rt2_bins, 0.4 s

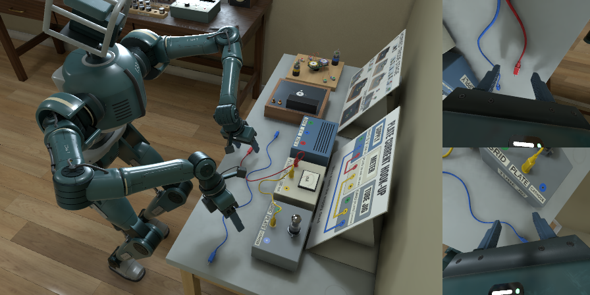R 573 -224 86, 42 1 -91, 74 -58 34, 66. L 491 121 37, 23 36 -90, -97 15 -19, 66. Base. Camera 797 -803 964, -29 66 -69, 92 39 -2

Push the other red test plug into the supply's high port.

0 128 128 128 128 128 128 102 128 130 125 128 128 131 197 128 128 128
